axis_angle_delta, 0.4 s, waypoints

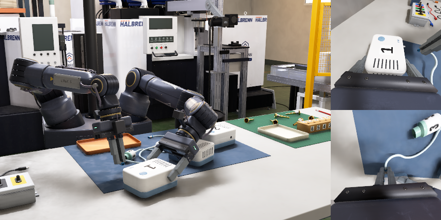R 664 -30 54, 28 11 -95, -36 93 0, 9. L 755 62 42, 33 -75 -57, -92 -40 -1, 100. Camera 1726 -245 466, -92 31 -24, 32 95 0

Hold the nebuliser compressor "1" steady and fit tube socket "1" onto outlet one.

right position: 1.1 0.5 -0.8; rotation: 0.20 -0.98 -0.02 0.1; gripper: 0.0
left position: -1.3 1.1 -0.1; rotation: -0.08 0.12 -0.99 2.4; gripper: 9.0
